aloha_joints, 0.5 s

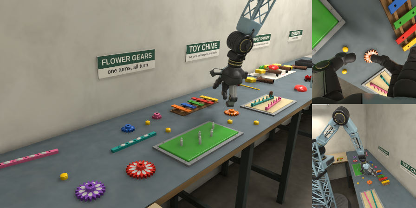R joints 96 45 28 126 93 -20 -72, 229 -532 84, 4 -18 -98, -17 -97 18, 38, tips 0 -33 158, 30 125 157, 0 28 160, -30 125 157. Torso joints 587. Base. Camera 765 534 478, -18 -93 -33, -98 19 0
[1.676, 0.787, 0.488, 2.199, 1.615, -0.340, -1.262, 0.25, 0.000, -0.033, 0.158, 0.030, 0.125, 0.157, 0.000, 0.028, 0.160, -0.030, 0.125, 0.157, 0.587, 0.000, 0.000, 0.000]

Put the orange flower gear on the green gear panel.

[1.768, 0.905, 0.496, 2.014, 2.088, -0.469, -1.696, 0.24, 0.000, -0.031, 0.158, 0.030, 0.125, 0.157, 0.000, 0.028, 0.160, -0.030, 0.125, 0.157, 0.586, 0.000, 0.000, 0.000]
